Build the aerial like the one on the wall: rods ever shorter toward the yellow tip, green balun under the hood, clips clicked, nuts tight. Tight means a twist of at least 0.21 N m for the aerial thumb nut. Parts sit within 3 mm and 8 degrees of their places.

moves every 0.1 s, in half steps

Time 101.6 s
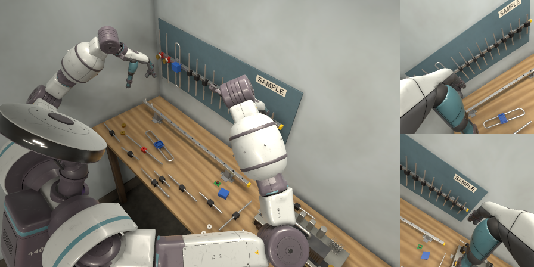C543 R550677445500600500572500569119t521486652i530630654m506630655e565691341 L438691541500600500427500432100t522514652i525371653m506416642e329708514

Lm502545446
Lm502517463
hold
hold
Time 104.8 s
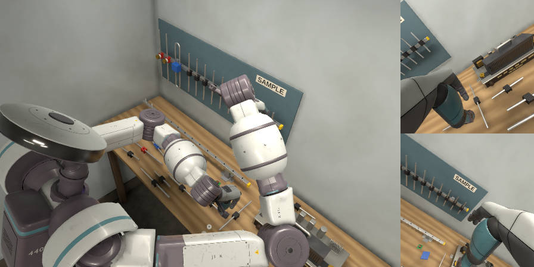C543 R550677445500600499572500569119t521486652i530630654m506630655e565690341 L542763411502600503427503432016t521468653i523417655m509446593e454716489

L574552408e571528411
L576552407e565528407
L576550407e562528405
L573550411e550540401
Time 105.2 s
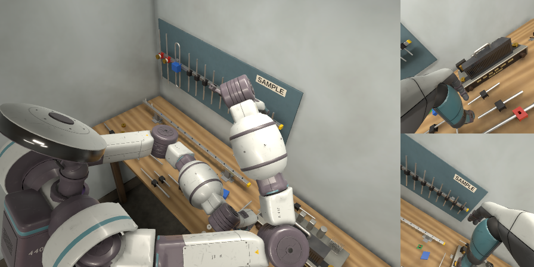C543 R550677445500600499572500569119t521486652i530630654m506630655e565690341 L558775391502600503427503431016t521468653i523417655m509446593e469721468

L563548422e538540410
L553544434e531526424
L536544457
L520540476
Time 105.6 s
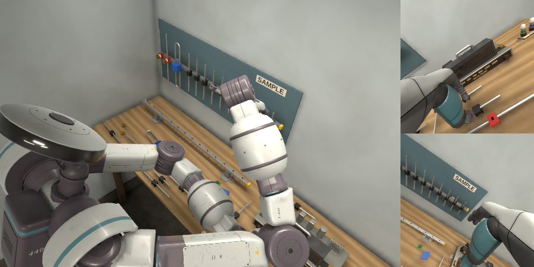C543 R550677445500600500572500569119t521486652i530630654m506630655e565691341 L568784379502600503427504432016t521468653i523417655m509446593e477728451

L510524492
L502510499
L499502503499500498500
hold
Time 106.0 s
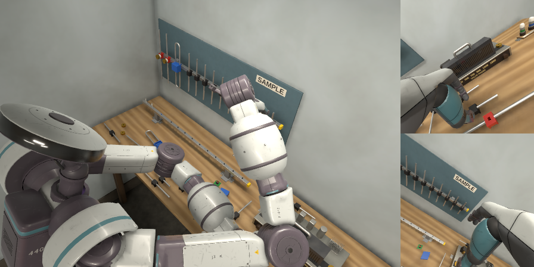C543 R550677445500600500572500569119t521486652i530630654m506630655e565691341 L568786378503600503427504432016t521468653i523417655m509446593e476729450

L501504502
L504524505502500499500e488532492
L506544508e482550488
L502546506502500499500
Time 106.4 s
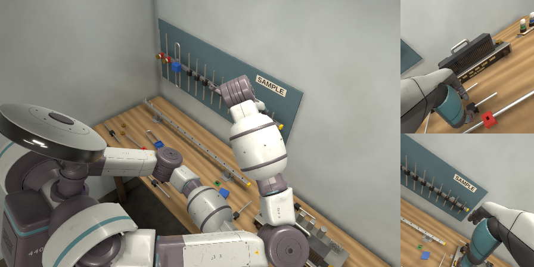C543 R550677445500600500572500569119t521486652i530630654m506630655e565691341 L569792379503600504427505432016t521468653i523417655m509446593e474735448

L502532504
L500518500
L498512501e491520495
L500506500e491518495
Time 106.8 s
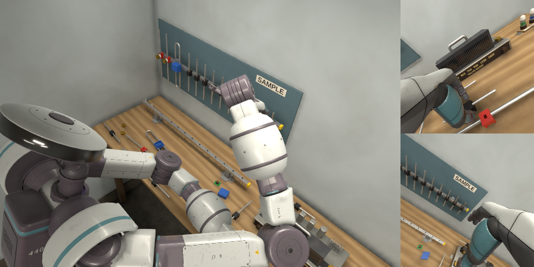C543 R550677445500600500572500569119t521486652i530630654m506630655e565691341 L569796379504600504427505432016t521468653i523417655m509446593e473739447

hold
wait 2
Lt500497500i500501500
Lt500494500i500504500
Lt500494500
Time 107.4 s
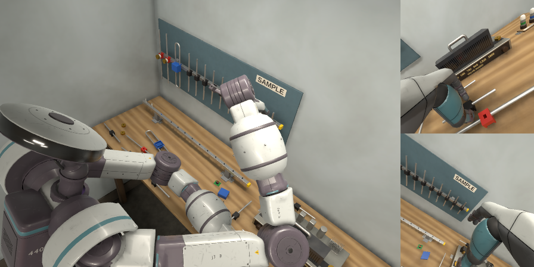C543 R550677445500600500572500569119t521486652i530630654m506630655e565691341 L569796379504600504427506432013t521465653i523418655m509446593e472740447

Lt500495500i501505500
Lt500495500i501505500
Lt501493498i501507498m500500499
Lt502478492i503522492m500500496
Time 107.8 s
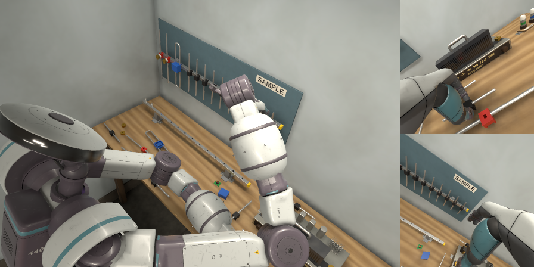C543 R550677445500600500572500569119t521486652i530630654m506630655e565691341 L569796379504600504427506432008t521461654i524421655m509446593e472740447

Lt504464484i506534484
Lt505461482i507537483m500500496
Lt506461483i507537483m500500496
Lm500500496
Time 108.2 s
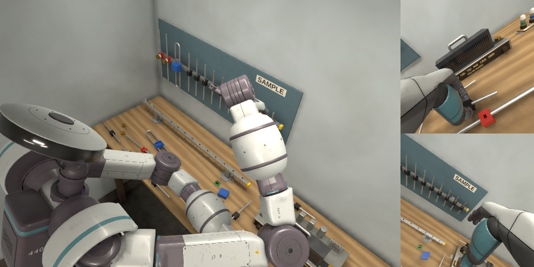C543 R550677445500600500572500569119t521486652i530630654m506630655e565691341 L569796379504600504427506432005t520459652i524422654m509446588e472740447

Lm500500496
L500496500m500500496
L500480500
L497462508500502500500m500500496
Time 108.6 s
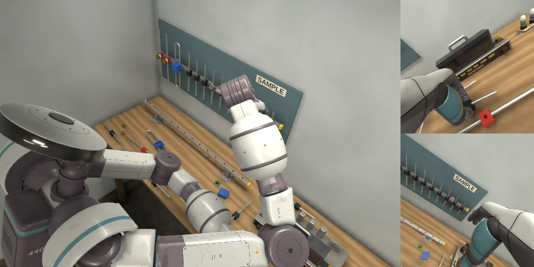C543 R550677445500600500572500569119t521486652i530630654m506630655e565691341 L569796379504600504427506432005t520460653i524423654m509445583e473739447

L487458536500508500500
L476464567503516501500e471476581
L468474594503524501500t508461483m500499498e454472608
L463480609501530502500e438472621
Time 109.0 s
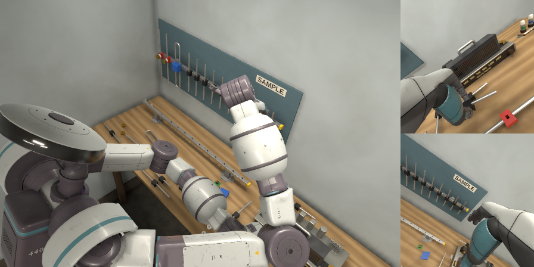C543 R550677445500600500572500569119t521486652i530630654m506630655e565691341 L565787391504600506420507440005t520460653i524423654m509445579e467735462

L459484615502532504500e426472622
L459482613503534503500e419466617
L460482610503536503500e414462610
L459486608503538503500e409462603
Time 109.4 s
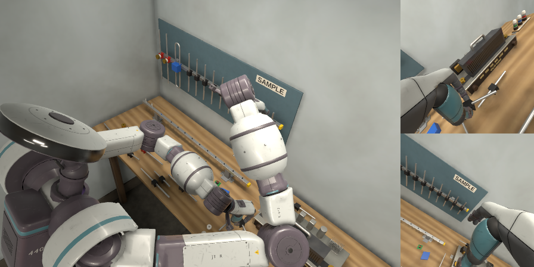C543 R550677445500600500572500569119t521486652i530630654m506630655e565691341 L558784412504600507409506459006t520460653i524423654m509444579e451728487

L461486608503540503500e405460594
L461486610503540503500e402456587
L461486610503540501500e401452579
L461486608503540501500e401452570
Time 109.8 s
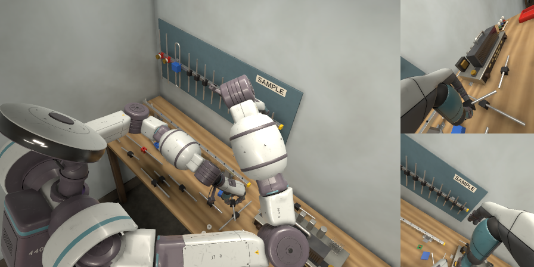C543 R550677445500600500572500569119t521486652i530630654m506630655e565691341 L549781435504599510401506486006t520460653i524423654m509444578e431719505

L460486606503540501500t509461482e405450562
L461486608503542501500e410446553
L461488608503542501500e413446545
L461484610502540499500e420444536
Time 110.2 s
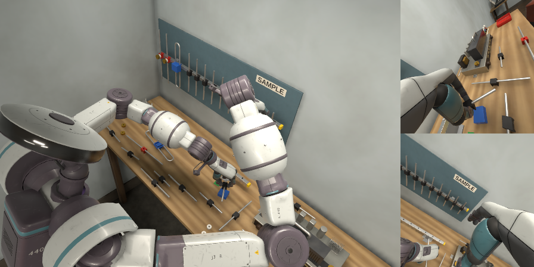C543 R550677445500600500572500569119t521486652i530630654m506630655e565691341 L540777461508599511402505520006t522459653i523422654m509444578e412708517

L461486608502540499500
L461484610502538499500
L460486612503536501500
L459486615503536501500
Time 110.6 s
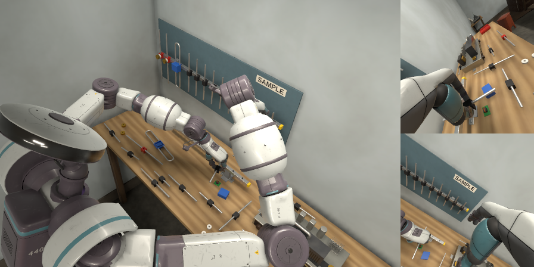C543 R550677445500600500572500569119t521486652i530630654m506630655e565691341 L532774484512599511412505547006t522459653i523422654m509444578e397699522

L460488612502534499500
L461488610501532497500e458514504
L464492600502526499500e470512502
L470496584502520499500e480512500
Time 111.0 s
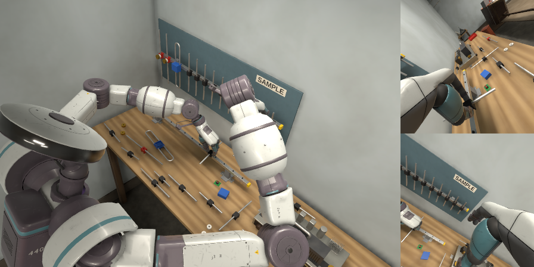C543 R550677445500600500572500569119t521486652i530630654m506630655e565691341 L524771506516598510425506565006t522459653i523422654m509444578e387702523

L480514556501514502500
L488528533501508502500
L497522512
L500508504
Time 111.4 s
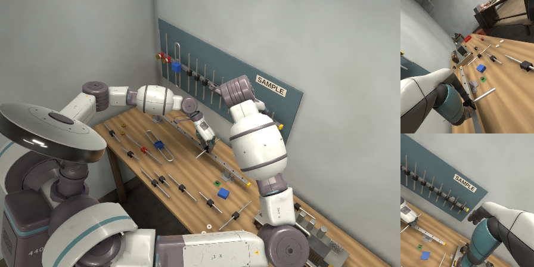C543 R550677445500600500572500569119t521486652i530630654m506630655e565691341 L521774515516598509429505571006t522459653i523422654m509444578e386705523

hold
hold
L495502504502502499500
L492502508504504498500
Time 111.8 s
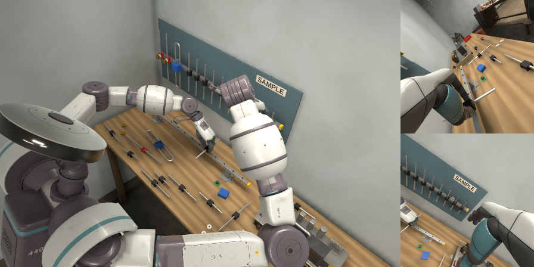C543 R550677445500600500572500569119t521486652i530630654m506630655e565690341 L521774515516598509430505571006t522459653i523422654m509444578e386705523

L494502507
hold
hold
hold
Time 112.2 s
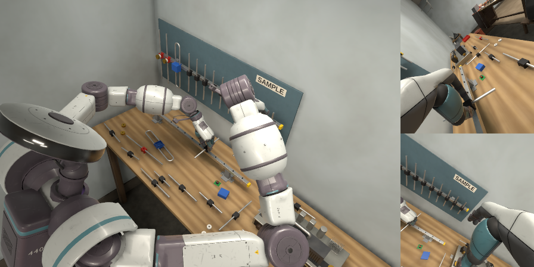C543 R550677445500600500572500569119t521486652i530630654m506630655e565690341 L520775516517598510431504572006t522459653i523422654m509444578e385705523

L499502498502500499500
L499506498505500496500
L498510496505498496500
L499512498
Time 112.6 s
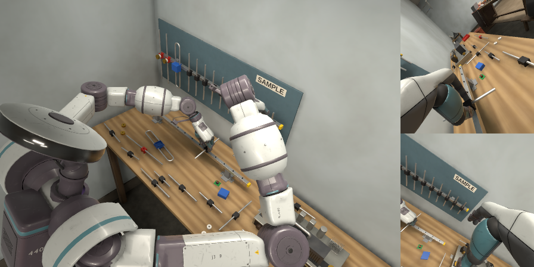C543 R550677445500600500572500569119t521486652i530630654m506630655e565690341 L520776516518597513430504572006t522459653i523422654m509444578e384706523

L503510501
L506506504
L507502506497500503500
L508500508489500511500
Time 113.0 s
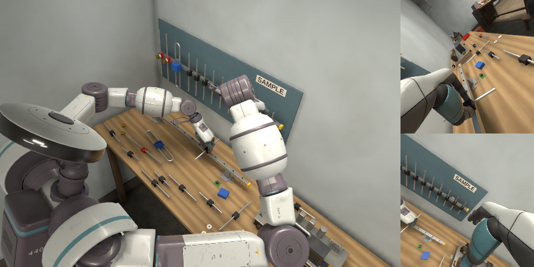C543 R550677445500600500572500569119t521486652i530630654m506630655e565690341 L521777516518598512430504571006t522459653i523422654m509444578e385707523

L508502510484500518500e546498496
L510502509480500519500e552498494
L509502505484500518500t505462483
L503506503491500510500
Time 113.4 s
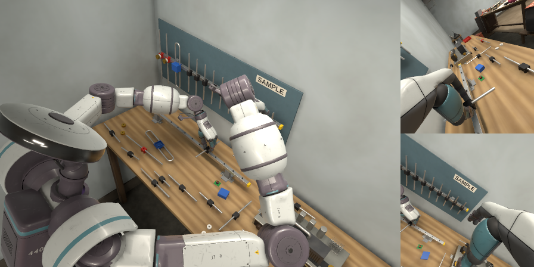C543 R550677445500600500572500569119t521486652i530630654m506630655e565690341 L522778517505600500430504571006t522460653i524423654m509444578e395707521

L500508500
L499510498
L499512498
L499516498
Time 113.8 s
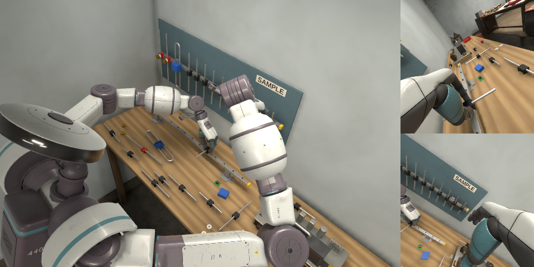C543 R549677445500600500572500569119t521486652i530630654m506630655e565690341 L522779517504600498429504571006t522459653i523422654m509444578e396707521

L500520500
L500526500
L502528499
L502532499
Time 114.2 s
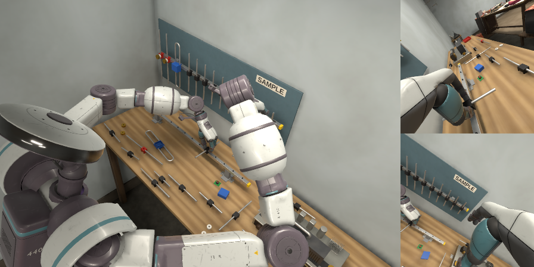C543 R549676444500600500572500569119t521486652i530630654m506630655e565690341 L521779517504600499429504571006t522459653i524423654m509444578e396708521

L502538499
L500542500
R506504504 L503504501
R507504506
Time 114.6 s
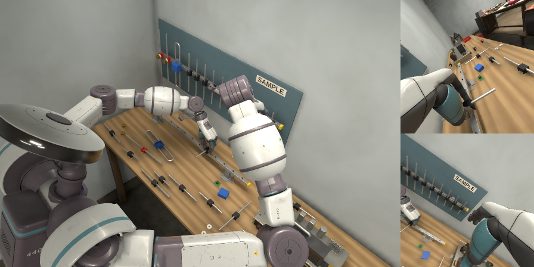C543 R549677444500600500572500569119t521486652i530630654m506630655e565691341 L521779517504600499429503571006t521460653i524423654m509444578e396708521

hold
Lt504461483
hold
hold
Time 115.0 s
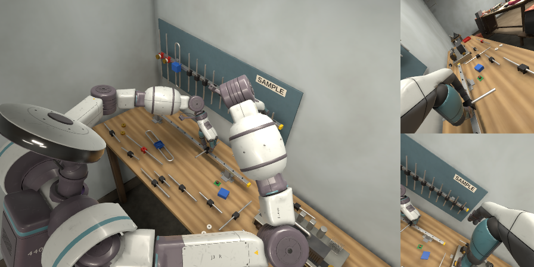C543 R549677445500600500572500569119t521486652i530630654m506630655e565691341 L521779517504600499429504571006t522460653i524423654m509444578e396708521

L502504499t502479493i503520493
L502502499t501500500i500501500
Lt500501500i500499500
L500500500
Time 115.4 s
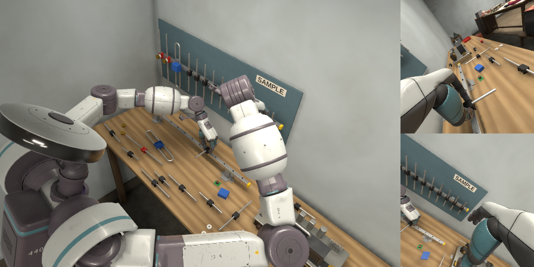C543 R550677445500600500572500569119t521486652i530630654m506630655e565691341 L522779517504600498429504571009t522463653i523422654m509444578e396708521

L500498500t500499500i500499500
L499488498t500500499
L502464495t500504500i499496500m500500501
L505444485500496500500t500510500i499491500m500501506e494468507
